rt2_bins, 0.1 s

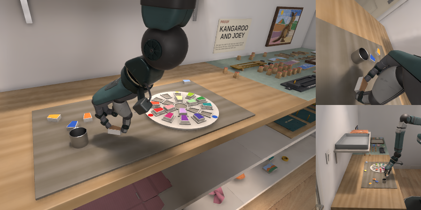R 506 238 51, 15 -13 -98, 75 66 3, 15, tips 15 25 124, 15 66 126, 7 43 66. Base. Camera 134 352 318, 74 -46 -48, -51 -86 4

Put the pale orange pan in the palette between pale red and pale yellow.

0 135 110 131 126 125 123 254 128 128 128 128 128 128 128 128 128 128 128 128
